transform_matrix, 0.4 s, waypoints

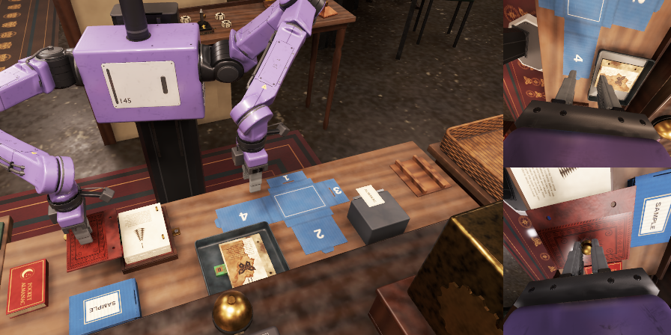R 514 -125 112, 0 0 -100, 96 27 0, 19. L 420 293 174, 0 0 -100, 97 26 0, 40. Base. Camera 1093 242 869, -72 5 -69, 7 100 0
right matrix: -0.266 0.964 0.000 0.514 0.964 0.266 0.000 -0.125 0.000 0.000 -1.000 0.112; gripper: 0.019
left matrix: -0.260 0.965 0.000 0.420 0.965 0.260 0.002 0.293 0.002 0.000 -1.000 0.174; gripper: 0.040
base: 0.000 0.000 0.000

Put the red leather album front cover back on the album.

right matrix: -0.265 0.964 0.002 0.470 0.964 0.265 0.002 -0.028 0.002 0.002 -1.000 0.112; gripper: 0.000
left matrix: -0.261 0.965 0.000 0.420 0.965 0.261 0.002 0.293 0.002 0.001 -1.000 0.173
